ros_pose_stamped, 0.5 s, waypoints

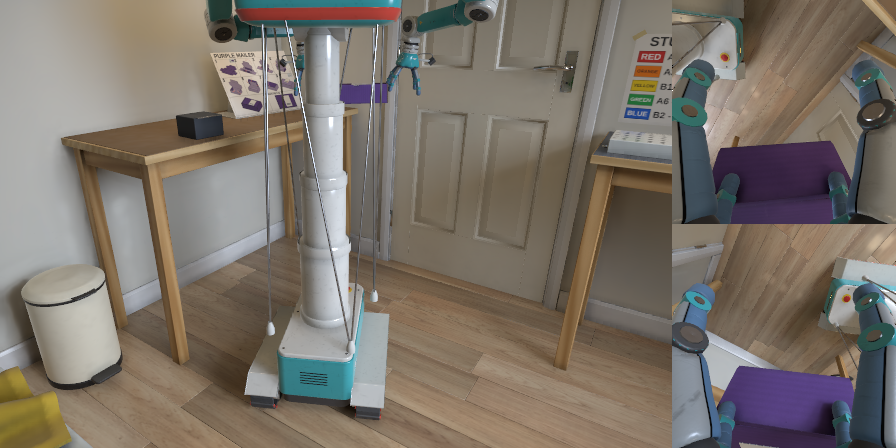R 463 -228 953, 7 13 -99, -78 62 2, 126, tips 0 -73 123, 73 0 123, 0 75 122, -76 0 121. L 425 116 949, 6 -13 -99, 62 78 -7, 126, tips 0 73 123, 73 0 123, 0 -69 121, -70 0 124. Base. Camera -1329 -227 1133, 92 13 -38, 14 -99 0
right_pose: {position: {x: 0.4634, y: -0.2276, z: 0.9530}, orientation: {x: -0.434, y: 0.898, z: 0.043, w: 0.061}}
right_gripper: {position: 0.1261}
right_thumb: {thumb_x: 0.0000, thumb_y: -0.0730, thumb_z: 0.1228}
right_index: {index_x: 0.0730, index_y: 0.0000, index_z: 0.1232}
right_middle: {middle_x: 0.0000, middle_y: 0.0751, middle_z: 0.1216}
right_ring: {ring_x: -0.0757, ring_y: 0.0000, ring_z: 0.1211}
left_pose: {position: {x: 0.4251, y: 0.1162, z: 0.9493}, orientation: {x: 0.326, y: 0.943, z: -0.053, w: 0.048}}
left_gripper: {position: 0.1261}
left_thumb: {thumb_x: 0.0000, thumb_y: 0.0726, thumb_z: 0.1233}
left_index: {index_x: 0.0730, index_y: 0.0000, index_z: 0.1227}
left_middle: {middle_x: 0.0000, middle_y: -0.0689, middle_z: 0.1212}
left_ring: {ring_x: -0.0700, ring_y: 0.0000, ring_z: 0.1240}
base: {forward: 0.0000, left: 0.0000, turn_left: 0.000}

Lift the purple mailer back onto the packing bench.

right_pose: {position: {x: 0.4616, y: -0.2081, z: 0.9553}, orientation: {x: -0.437, y: 0.895, z: 0.058, w: 0.068}}
right_gripper: {position: 0.1257}
right_middle: {middle_x: 0.0000, middle_y: 0.1001, middle_z: 0.1045}
right_ring: {ring_x: -0.0953, ring_y: 0.0000, ring_z: 0.1094}
left_pose: {position: {x: 0.4246, y: 0.1012, z: 0.9532}, orientation: {x: 0.328, y: 0.940, z: -0.069, w: 0.056}}
left_thumb: {thumb_x: 0.0000, thumb_y: 0.0727, thumb_z: 0.1227}
left_index: {index_x: 0.0723, index_y: 0.0000, index_z: 0.1224}
left_middle: {middle_x: 0.0000, middle_y: -0.0914, middle_z: 0.1116}
left_ring: {ring_x: -0.0889, ring_y: 0.0000, ring_z: 0.1140}
base: {forward: 0.0862, left: -0.0007, turn_left: 0.307}
